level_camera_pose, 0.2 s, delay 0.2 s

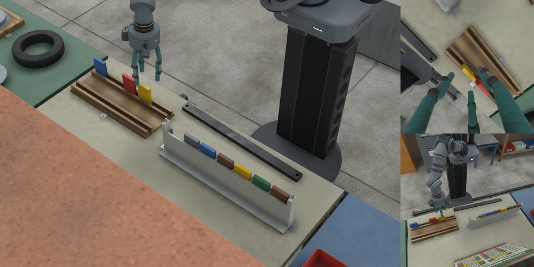R -209 1317 1520, -6 100 -3, -64 -6 -77, 68. Base. Camera 2254, -1 73 69, 100 2 0
R448829630494600497436494423068 B500500500

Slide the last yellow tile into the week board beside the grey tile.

R447837632501600499436500423068
